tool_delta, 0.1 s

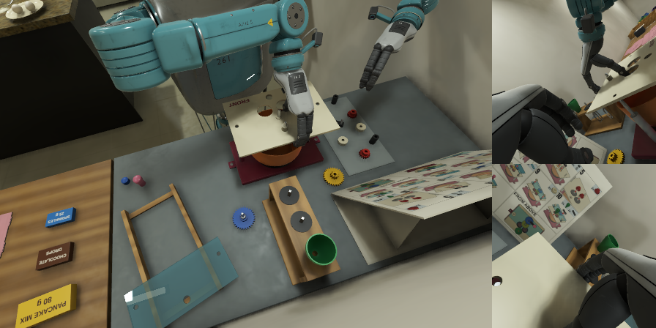R 81 433 351, -8 100 0, 27 3 -96, 85, tips 15 -4 124, 21 97 125, 4 96 126. L 270 400 449, -28 86 -42, 48 50 72, 27, tips 15 -26 124, 21 -68 125, 4 -68 125. Base. Camera 603, -7 87 49, 100 8 0

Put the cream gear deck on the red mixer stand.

R500499506500500500485t502544498i499471500m500488500 L500500500t500500500i500500500m499501500 B500500500
